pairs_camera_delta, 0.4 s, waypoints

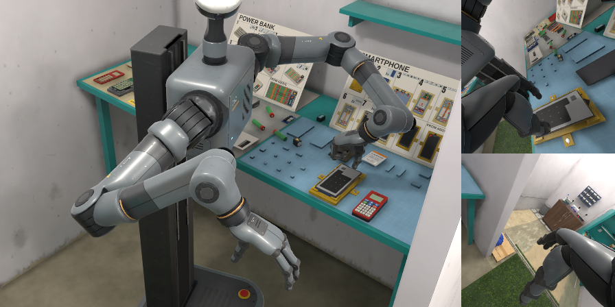R 66 224 1039, -2 82 57, 95 20 -25, 96, tips 17 -13 122, 29 106 123, 6 107 125, -18 107 121. L 349 23 1598, -2 82 57, 86 31 -41, 33, tips 17 -12 124, 27 -80 125, 6 -44 75, -13 -40 67. Base. Camera 1026, 2 -82 -57

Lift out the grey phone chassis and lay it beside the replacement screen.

R: position x=+0 y=-3 z=+1 rotation rx=-0.3 ry=+0.0 rz=+0.0 thumb thumb_x=+0 thumb_y=+0 thumb_z=+0 | L: position x=-1 y=-3 z=+3 rotation rx=-0.2 ry=+0.1 rz=-0.1 thumb thumb_x=+0 thumb_y=+0 thumb_z=+0 index index_x=+0 index_y=+0 index_z=+0 middle middle_x=+0 middle_y=+0 middle_z=+0 ring ring_x=+0 ring_y=+0 ring_z=+0 | base forward=-1 left=+0 turn_left=-0.1
